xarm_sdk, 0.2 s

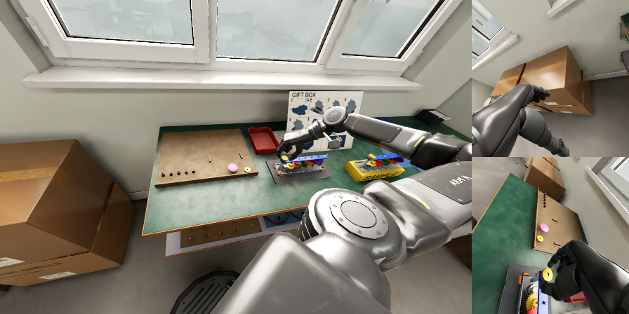R 251 -553 106, 0 0 -100, 83 55 0, 17, tips 15 24 125, 15 69 126, 6 43 74, -10 40 66, -22 39 59. L 450 241 249, 0 0 -100, -100 0 0, 96, tips 15 12 123, 21 -106 124, 4 -106 125, -13 -107 122, -28 -104 102. Base. Head -46 41. Camera 121 -61 558, 42 -54 -73, -71 -70 10
right.set_servo_cartesian([251.0, -553.0, 106.0, 179.8, -0.1, 123.4])
right.set_gripper_position(151)
right.move_thumb(15.3, 24.2, 124.8)
right.move_index(15.5, 69.4, 125.7)
right.move_middle(6.2, 43.1, 73.9)
right.move_ring(-9.6, 40.4, 65.8)
right.move_little(-21.5, 39.1, 59.0)
left.set_servo_cartesian([449.8, 241.2, 248.6, 180.0, 0.0, -90.0])
left.set_gripper_position(850)
left.move_thumb(15.0, 12.0, 123.1)
left.move_index(21.1, -105.7, 124.2)
left.move_middle(4.0, -106.2, 125.3)
left.move_ring(-12.6, -106.9, 121.5)
left.move_little(-28.2, -104.4, 102.2)
base.move(0.0, 0.0, 0.0)
head.move(-45.7, 41.3)

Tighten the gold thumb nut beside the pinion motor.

right.set_servo_cartesian([251.3, -553.3, 104.9, 179.7, -0.1, 151.9])
right.set_gripper_position(148)
right.move_thumb(15.2, 24.3, 124.8)
right.move_index(14.8, 69.6, 125.7)
right.move_middle(6.1, 43.2, 74.1)
right.move_ring(-9.7, 40.4, 65.9)
right.move_little(-21.6, 38.9, 59.3)
left.set_servo_cartesian([450.3, 240.9, 248.4, 179.9, 0.0, -90.0])
